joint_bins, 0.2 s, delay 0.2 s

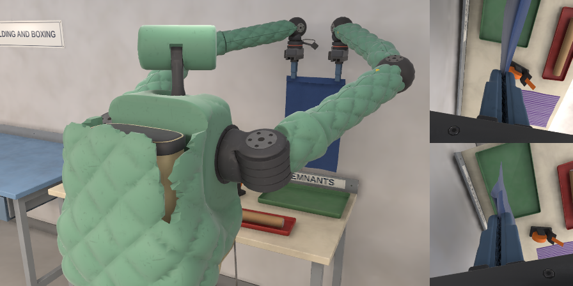R joints 112 29 -93 64 -76 105 -54, 950 -219 580, 0 0 -100, -100 0 0, 3. L joints 115 10 -99 56 112 -100 -45, 948 -24 581, 0 0 -100, -100 0 0, 3. Torso joints 727. Base. Camera -800 -605 799, 83 47 -28, 49 -87 -1

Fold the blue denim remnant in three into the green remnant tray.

120 130 126 133 124 118 127 12 123 131 122 136 127 139 132 13 127 128 128 128
